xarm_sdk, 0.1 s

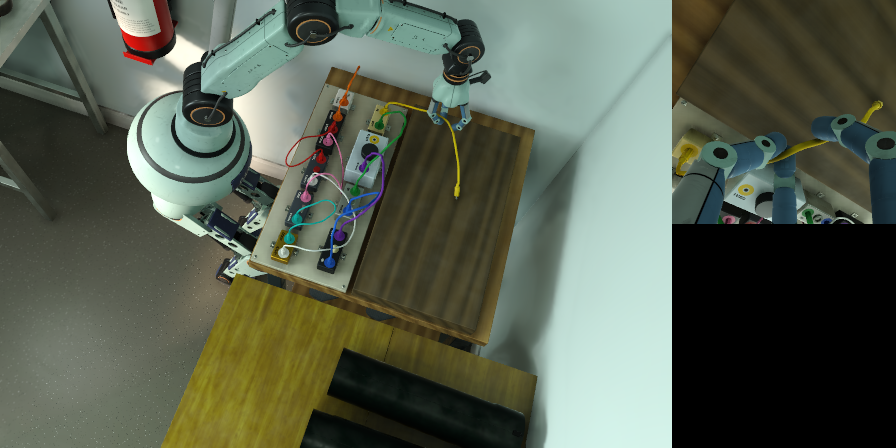R 515 176 949, 7 -8 -99, 16 -98 9, 15, tips 0 -7 146, 29 17 147, -5 4 145. Base. Camera 440 -784 2196, -7 43 -90, 95 31 8
arm.set_servo_cartesian([514.8, 175.9, 949.5, 175.1, -3.1, 9.8])
arm.set_gripper_position(91)
arm.move_thumb(0.0, -6.6, 145.6)
arm.move_index(29.3, 16.8, 146.5)
arm.move_middle(-5.4, 3.7, 145.1)
base.move(0.0, 0.0, 0.0)

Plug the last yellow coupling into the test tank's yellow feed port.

arm.set_servo_cartesian([561.8, 157.8, 940.7, 172.1, -3.3, 9.9])
arm.set_gripper_position(1)
arm.move_thumb(0.0, -3.9, 144.2)
arm.move_index(28.8, 16.5, 146.9)
arm.move_middle(-2.5, 1.8, 142.5)
base.move(-0.1, -0.1, 0.0)
